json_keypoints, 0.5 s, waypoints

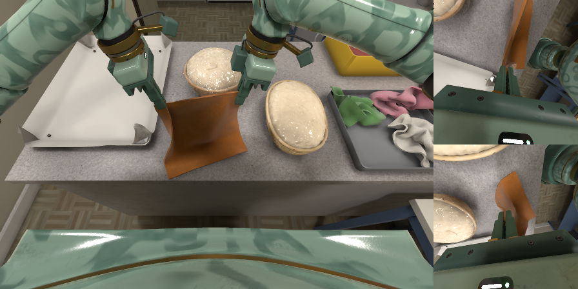R 435 -54 172, -6 21 -97, -100 -5 5, 3. L 413 131 181, -6 -21 -98, -98 -18 9, 3. Base. Head 0 60. Camera 119 0 497, 50 0 -87, 0 -100 0
{"right": {"points": [442.5, -80.1, 288.8, 446.7, -53.9, 171.2, 423.7, -55.0, 172.4]}, "left": {"points": [419.7, 155.8, 298.5, 401.7, 128.5, 182.4, 424.5, 132.6, 180.2]}, "base": [0.0, 0.0, 0.000], "head": [0.002, 1.049]}

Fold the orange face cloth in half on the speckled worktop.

{"right": {"points": [487.0, -80.3, 243.8, 490.4, -53.9, 126.3, 470.1, -54.8, 127.3]}, "left": {"points": [464.0, 160.7, 253.5, 445.4, 133.3, 137.5, 470.7, 138.0, 135.2]}, "base": [0.2, -0.8, 0.001], "head": [-0.005, 1.048]}
